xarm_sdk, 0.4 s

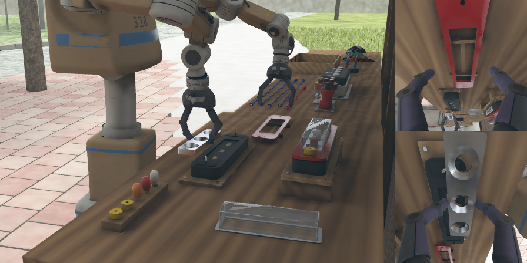R 302 -167 102, 3 13 -99, -98 20 0, 43, tips 0 -29 146, 0 30 147. L 481 350 97, -6 -40 -91, 99 -15 0, 98, tips 0 58 146, 0 -57 147. Base. Camera 546 -1359 476, -20 94 -28, 98 21 0
right.set_servo_cartesian([302.0, -167.5, 102.2, -179.9, 7.6, -101.8])
right.set_gripper_position(287)
right.move_thumb(0.0, -29.1, 146.0)
right.move_index(0.0, 30.1, 146.5)
left.set_servo_cartesian([481.0, 350.2, 97.4, 180.0, 23.8, 81.2])
left.set_gripper_position(659)
left.move_thumb(0.0, 57.7, 146.1)
left.move_index(0.0, -56.6, 146.6)
base.move(0.0, 0.0, 0.0)

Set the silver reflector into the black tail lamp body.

right.set_servo_cartesian([304.6, -82.0, 90.9, -180.1, 7.6, -99.6])
right.set_gripper_position(186)
right.move_thumb(0.0, -17.0, 143.0)
right.move_index(0.0, 12.8, 142.5)
left.set_servo_cartesian([480.9, 351.3, 97.0, 180.0, 23.8, 81.2])
left.set_gripper_position(661)
left.move_thumb(0.0, 57.1, 146.5)
left.move_index(0.0, -56.6, 146.7)
